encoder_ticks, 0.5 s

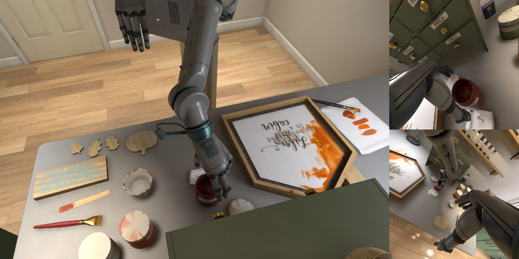R joints 135 22 84 104 86 76 -154, 416 119 330, 0 0 -100, 78 63 0, 93, tips 15 -10 122, 21 103 119, 4 105 123, -13 105 119, -28 101 98. L joints 135 14 -8 80 -41 -44 95, 630 434 106, -1 0 -100, -48 -88 0, 93, tips 15 10 122, 23 -103 119, 6 -104 123, -8 -31 78, -18 -32 70. Torso joints 684. Camera 893 563 673, -54 -34 -77, -48 88 -4
3588,2293,3006,3231,3023,2913,298,93,15,-10,122,21,103,119,4,105,123,-13,105,119,-28,101,98,3588,2205,1952,2962,1582,1551,3124,93,15,10,122,23,-103,119,6,-104,123,-8,-31,78,-18,-32,70,684

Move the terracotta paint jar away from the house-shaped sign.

3588,2293,3006,3232,3023,2913,299,93,15,-10,122,21,103,119,4,105,123,-13,105,119,-28,101,98,3531,2192,1946,2940,1575,1587,3140,90,15,5,122,24,-99,121,6,-100,123,-8,-31,78,-18,-32,71,684
